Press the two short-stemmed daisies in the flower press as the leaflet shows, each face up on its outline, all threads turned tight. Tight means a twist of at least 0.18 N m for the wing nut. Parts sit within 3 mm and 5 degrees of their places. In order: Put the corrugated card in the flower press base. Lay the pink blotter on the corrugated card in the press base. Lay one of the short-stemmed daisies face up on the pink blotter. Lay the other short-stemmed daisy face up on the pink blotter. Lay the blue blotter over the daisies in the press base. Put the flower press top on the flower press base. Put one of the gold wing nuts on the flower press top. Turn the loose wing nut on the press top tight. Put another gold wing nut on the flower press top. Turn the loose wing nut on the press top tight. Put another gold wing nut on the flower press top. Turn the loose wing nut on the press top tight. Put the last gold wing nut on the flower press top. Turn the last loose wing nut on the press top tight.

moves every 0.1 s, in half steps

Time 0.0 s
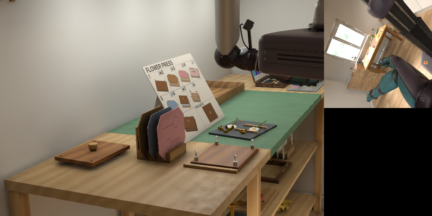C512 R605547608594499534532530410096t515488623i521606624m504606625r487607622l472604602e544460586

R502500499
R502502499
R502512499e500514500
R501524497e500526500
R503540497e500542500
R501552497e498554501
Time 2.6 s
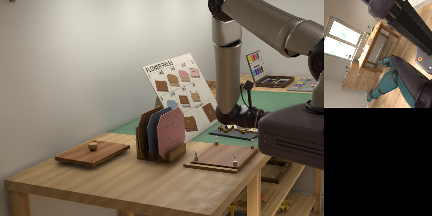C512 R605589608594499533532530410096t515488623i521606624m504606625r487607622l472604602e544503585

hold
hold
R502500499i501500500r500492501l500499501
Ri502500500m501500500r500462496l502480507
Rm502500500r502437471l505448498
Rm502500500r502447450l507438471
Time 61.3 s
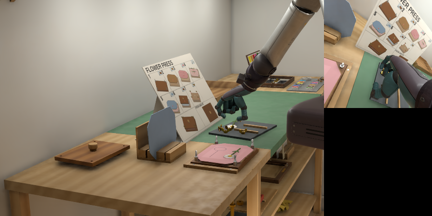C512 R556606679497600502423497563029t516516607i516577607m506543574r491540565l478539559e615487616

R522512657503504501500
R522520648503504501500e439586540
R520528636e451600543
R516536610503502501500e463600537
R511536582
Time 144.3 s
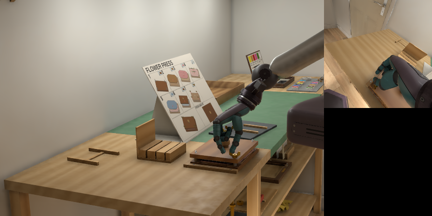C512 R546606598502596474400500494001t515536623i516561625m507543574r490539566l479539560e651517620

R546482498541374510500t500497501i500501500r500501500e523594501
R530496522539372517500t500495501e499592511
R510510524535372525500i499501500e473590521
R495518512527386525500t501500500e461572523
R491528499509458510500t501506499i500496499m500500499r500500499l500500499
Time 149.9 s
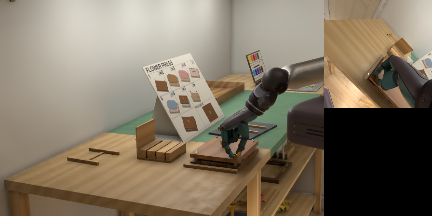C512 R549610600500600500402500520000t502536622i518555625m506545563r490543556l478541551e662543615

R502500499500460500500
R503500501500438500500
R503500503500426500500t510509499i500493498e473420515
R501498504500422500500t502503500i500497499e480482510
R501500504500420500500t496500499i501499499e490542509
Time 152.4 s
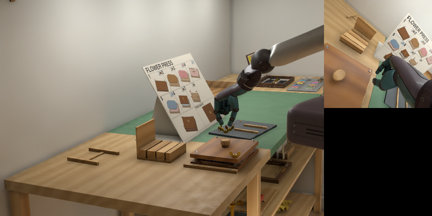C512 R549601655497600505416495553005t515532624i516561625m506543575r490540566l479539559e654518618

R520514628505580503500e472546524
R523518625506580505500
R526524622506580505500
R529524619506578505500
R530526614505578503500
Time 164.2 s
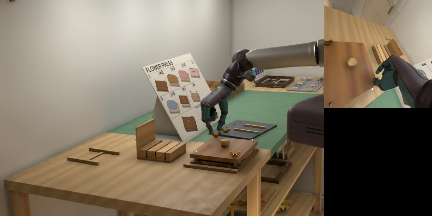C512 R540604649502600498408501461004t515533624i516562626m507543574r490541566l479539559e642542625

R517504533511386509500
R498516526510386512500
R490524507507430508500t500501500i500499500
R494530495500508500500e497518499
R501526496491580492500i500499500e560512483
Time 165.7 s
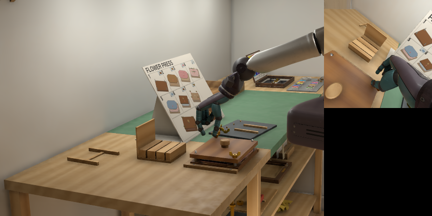C512 R533609653496599487405501531012t518526625i515562625m507543574r490541566l479539559e641528625

R507480487508454499500t500509498e515554500
R528470468515412500500t498508498e523572495
R548468466519386500500t498506499e518574492
R552476486518376503500t498500500e492564501
R541488516516372505500t499498501e450552514
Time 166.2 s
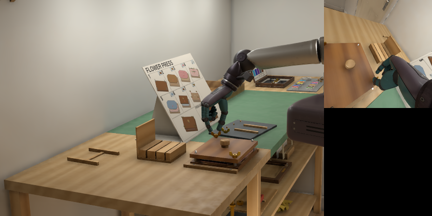C512 R540604649502600497405501469004t516534624i515563626m507543574r490541566l479539559e644539625

R518506530514372510500t499497501e411544524
R498514521512370513500e392534524
R491522505507416508500t500501500i500498500
R494530494500498500500
R499526496491576492500e549504489
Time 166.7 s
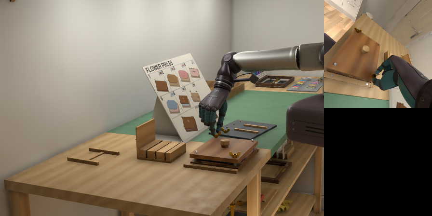C512 R540608653497600503434500425004t515533625i516561626m507543574r490541566l479539559e630546628

R503510501486622490500e586488479
R503496503482638491500e591470475
R503492501480642496500e579426479
R498492492484624501500t500498500i500500499e550398486
R486494477489588504500e517398495
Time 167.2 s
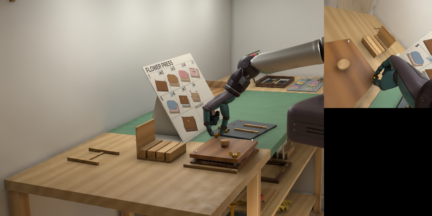C512 R540609653500600491400501508006t514531625i516562626m507543574r490541566l479539559e645537624

R469494476493554504500e488420502
R452500488495532504500t502500500e460454513
R452500509496526501500t504501499e452472515
R465500524496524501500t504504499e460482513
R487494512502498499500t503508498e490514503
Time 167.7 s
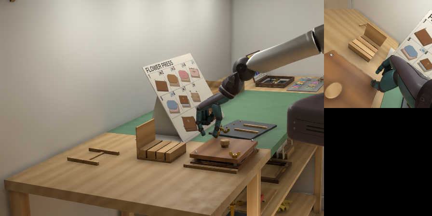C512 R533609652496599487405501532013t518525625i516562625m507543574r490541566l479539559e640525626

R510482484508452499500t500510498e522550495
R530472463515410500500t498509498e533580492
R548466479517384501500t498507499e521584493
R557474501518372505500t498500500e490570503
R538486515517364507500t499497501e446556515
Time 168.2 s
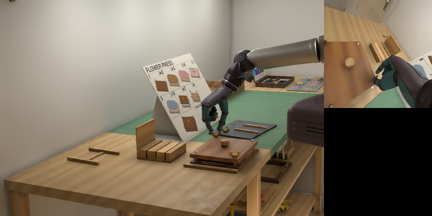C512 R541604651502600497405501468003t516534623i516562625m507543574r490541566l479539559e643538625

R511498513516362512500e409542525
R491502505511394509500e412526521
R489502499506438506500e445518511
Re476508503
R501498497
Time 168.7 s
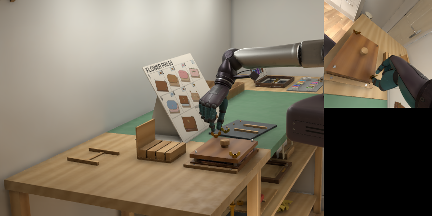C512 R540604652496600504437500422006t515532624i516562625m507543574r490541566l479539559e631543628

hold
hold
R500522500494538495500t500502500i500499500
R499538503491578492500t500506499i500495499m500500498r500500499l500500499
R501532504487608492500t500502500i500499500m499500500r500499500l500499500e570496482
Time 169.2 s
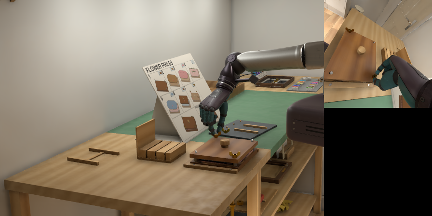C512 R540608653500600501420501440002t515534624i516560625m507543573r490540565l479539559e633544627

R501510504486618494500t501505499i501496499m500500499r500500499l500500499e576472480
R503496503484622497500t502506498i501493498m500500497r500500497l500500497e573454479
R504492499483618499500t501505498i500494498m500500498r500500498l501500498
R493494485486592502500t500501500i500498500m499500500r500500501l500500501
R479494473490562503500t500498500i500501500m500500502
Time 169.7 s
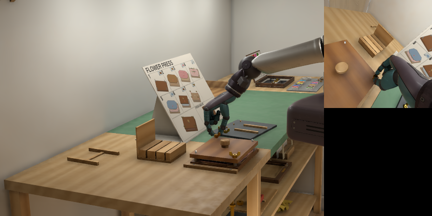C512 R540609652499599490401501513002t513534624i516559625m506543572r490540564l479539558e646534624

R460496479495538504500
R448498495496528501500t503500500
R457500516496526501500
R474498523t503507499e475498508
R497486503504478501500t500510498e506542500
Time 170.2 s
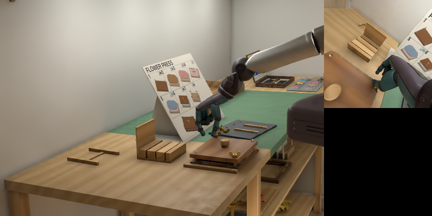C512 R533609653497599487405501531008t517529625i516561625m506544573r490540565l478539559e640527626

R516472476513432500500t499509498e522566495
R539466465517396501500t498508498e525576492
R552470473518378503500t498504499e509570495
R547482502516372505500t499497501e473560507
R531496526515372508500t500495501i500501500m500500501r500500501e434550517
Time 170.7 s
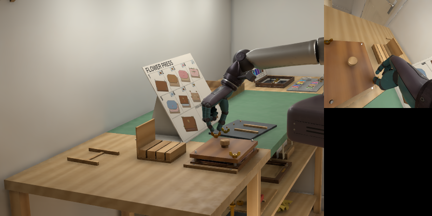C512 R541604650501600498408501460002t514535623i516561625m506544574r490540565l478539559e642540625

R508510527514372510500t500495501l500500501e399538526
R494518514510386512500t501499500e396528522
R491526499504456505500t501505499i500497499m500500499r500500499l501500500e454522508
R496530493495540497500t500501501i499499501m499500500r499500500e523514493
R503518497489604491500t501502500i500499500m500500499e572496483
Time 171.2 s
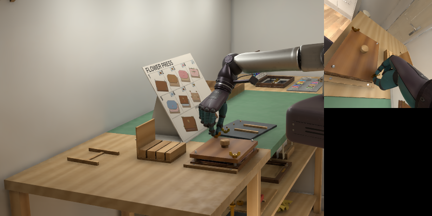C512 R540609653498600502428500431002t515535624i515561625m506544574r490540566l479539559e631546628

R503502503484632490500t500498501i500501501m500500501e588476479
R503492503481640493500t500499500
R501490497480636498500t500496500i499501500
R491492484486606502500e534392489
R477496474490570503500
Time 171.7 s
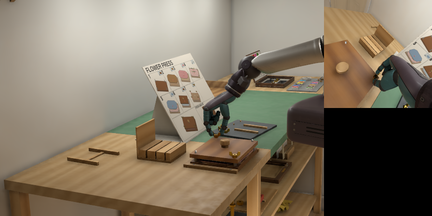C512 R540609652499599490401501513008t513530624i515562626m506544575r490540566l479539559e646534624

R460498481495542504500t502500500
R449500499496528501500t503502500
R459500517496524501500t504503500
R476496524498516501500t504506499
R499486503504480501500t501509499
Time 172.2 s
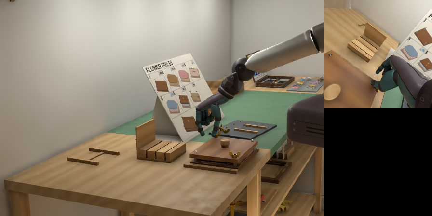C512 R533609653497599487405501531012t518526625i515562626m506544575r490540566l479539559e639524626

R516474476510436499500t499509498e522558497
R535468464516398499500t497508498e528578495
R551470469517380501500e516578497
R547482498516374505500t498499500e481572506
R533494525515372508500t499497501e440560517
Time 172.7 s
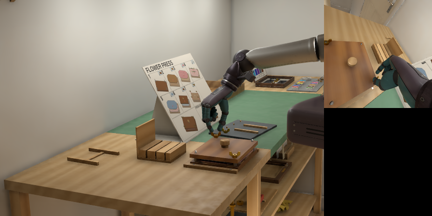C512 R541604650502600498407501462004t515534624i515562626m506544575r490540566l479539559e642536625

R509508529514372510500e405548524
R494518514510380512500i500499500e397538520
R491526499504448505500t501504499i501495499m500500499r500500499
R496530493495530497500t500501500i500499500r501500500
R503522497489598491500e567498485
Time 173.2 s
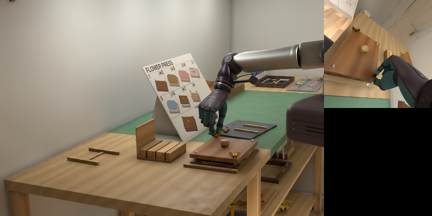C512 R540609653499600502429501430003t515534624i516560625m506544574r490540566l479539559e630544628

R505504503484630490500i500501500e590476478
R503494503482638495500
R502492499480636498500t501498500i499500500
R492494488484608503500i499500500
R481494474490574503500
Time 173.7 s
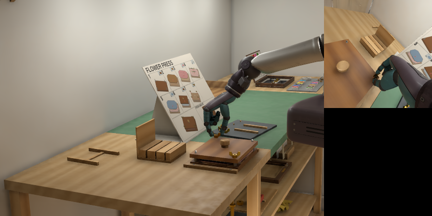C512 R540609652499599490401501511008t514530624i515563626m506544574r491540566l479539559e645533624

R464496478495544504500
R450498495496530501500
R454498514496526501500
R470498524496522501500t503505500
R493490504503486501500t501508499e504526501
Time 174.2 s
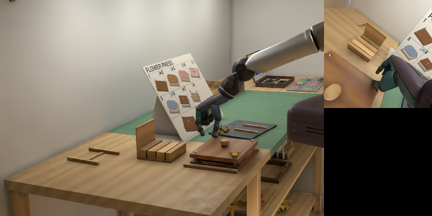C512 R533609653496599487405501532012t517526626i515563626m506544574r491540566l479539559e638523626

R517478474510438499500t499509498e528562495
R537470465516398499500t498508498e534588495
R554470485519378500500t498503499e516586497
R553476508518370505500t499499500e483574505
R530490516518362509500t499497501e436558518
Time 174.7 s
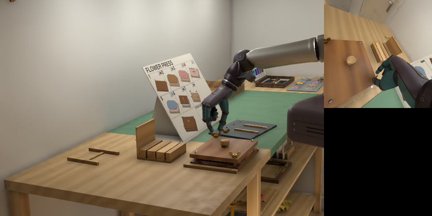C512 R541604651502600499407501462005t515533624i515562626m506544574r491540566l479539559e642537625

R504500511514368512500e410544522
R490504503509406510500
R493502498504450505500
hold
hold
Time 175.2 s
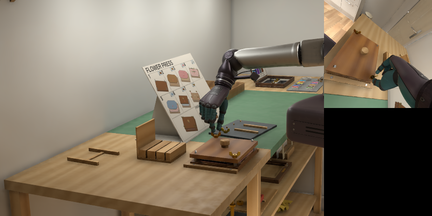C512 R540605652496600503437500422007t515531625i515562626m506544574r491540566l479539559e631542628

hold
R498520501494538495500t500502500i500498500
R499538503491576492500e546510487
R501532504487608492500e566500483
R501510504485618492500e572476481
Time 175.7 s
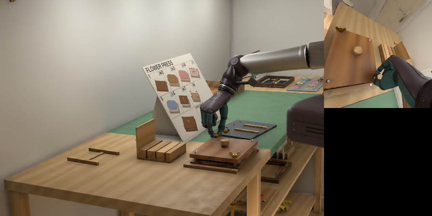C512 R540610653501600499411501454005t514533625i515561626m506544574r491540566l479539559e636543627

R503494503484622497500
R504492499483618499500t501498499i500501499
R493492485488592502500t501498500
R479494473490562503500e501432497
R460498479495538504500t501500500
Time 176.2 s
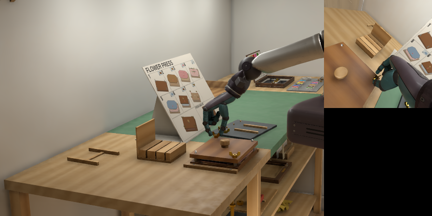C512 R539609651498599489402501519008t513529625i516562625m506544574r491540566l479539559e645529624

R451500497497528503500
R459500515496524501500
R476498522498516501500t503506499
R497488503504478499500t501509499
R514474477510434499500t499509498e520560498
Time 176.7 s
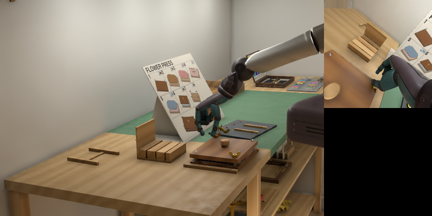C512 R533608652497599488403501525008t518529625i516562625m506544574r491540566l479539559e639525626

R535468464515400500500t498508498e530578495
R551470469518382503500t498505499e521580493
R549484497516374505500t499499500e483570505
R533494525515372508500t499497501e442558514
R511510528514370510500e403550524
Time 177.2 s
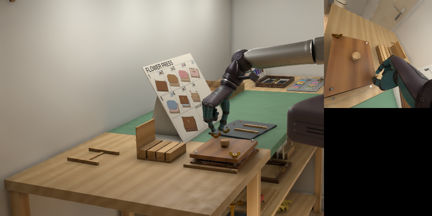C512 R541605652500600501416501446005t515533624i516562625m506544574r491540566l479539559e640539626

R494516514510380512500t500499501i500499501e392534524
R491528499504448505500t500504499i500497499e445524511
R496530493497532497500t500501500i500499500e517514495
R503520495489600491500e569498485
R504504501484630490500e588476479
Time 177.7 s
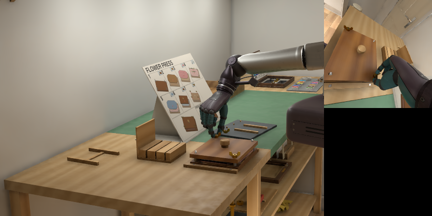C512 R540610653500600501417501444004t515533624i516562625m506544574r491540566l479539559e634544627

R503494503481638493500
R502492499480636498500t501498500i499500500
R494494487484608503500
R481496474490574503500
R464498478495544504500
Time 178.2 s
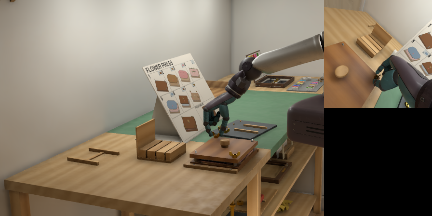C512 R539609651498599489402500518008t513530625i515562626m506544574r491540566l479539559e645530624

R450498493496530501500
R456498514496524501500
R471498526496520501500t503505499
R492490509503488501500t502507499
R510476480510444499500t499508498
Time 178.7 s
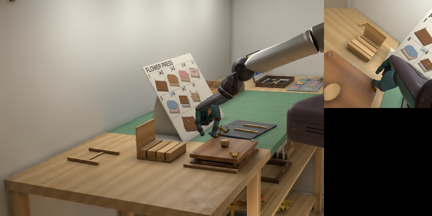C512 R533609653497599487404500527009t518529625i515562626m506544574r491540566l479539559e639524626

R531468465516404499500t498508498
R550468467517382501500e523578495
R549480491516374505500t499499500e494580502
R536492522515372508500t499497501e452570513
R513506529514372510500e414554521
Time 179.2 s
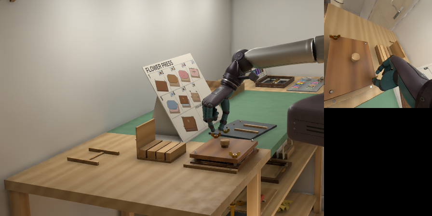C512 R541605652500600500414500449005t515532624i515562626m506544574r491540566l479539559e640538626

R495518518512374511500t499500501i500499500e390538524
R490524501504432507500t500503499i501495499e433528513
R493532492497516499500t500501500i500499500e503520497
R501522496491588490500e562500484
R505508503486626490500e588478479
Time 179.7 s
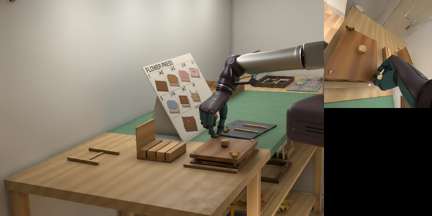C512 R540610653500600501420501440004t515533624i515561626m506544574r491540566l479539559e633544627

R503494503481636493500
R503492501480638498500t501499500i500501500
R494494489484610501500
R480496475490568503500t500499500
R466498473
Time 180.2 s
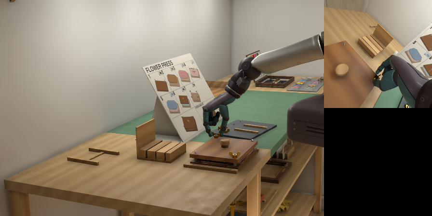C512 R539609651499599490401500513008t513529625i516562626m506544574r491540566l479539559e645530624

R460500481t502501500
R475492489502476499500
R497480490504436499500t504505499
R519472488506396500500t504508499e481578506
R532468488505370503500t502508498e457572511
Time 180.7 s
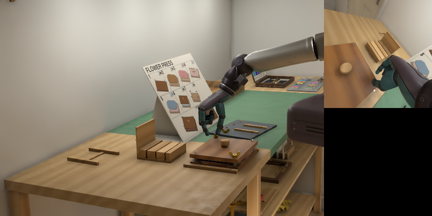C512 R537607649503600492402501479007t516531625i516562626m506544574r491540566l479539559e641534626

R536476495506356505500t501506499e423550520
R528490510504350505500t499500500e386532524
R514500519502348506500e355518521
R498502520500348506500t498498501e331506516
R491500511500348506500t499498500e332494505
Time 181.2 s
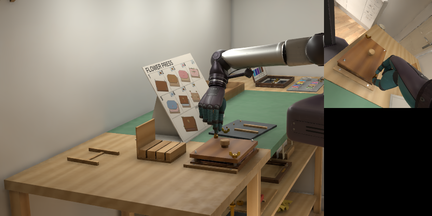C512 R541606653503600500469501405006t515532625i516562626m506544574r491540566l479539559e619541630

R492496501500350506500e344470499
R498494492497368505500e380458492
R499494492497410503500
hold
hold
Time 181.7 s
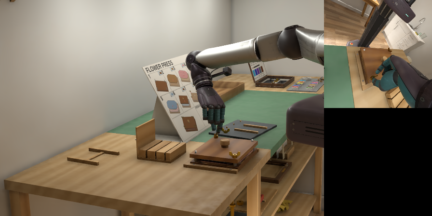C512 R540605652500600500537500407007t515531624i516562626m506544574r491540566l479539559e598535629

hold
R501498497
R501500497
R502516499
R501536502t500503500i500496500
R501536502500510500500t500505500i501494500
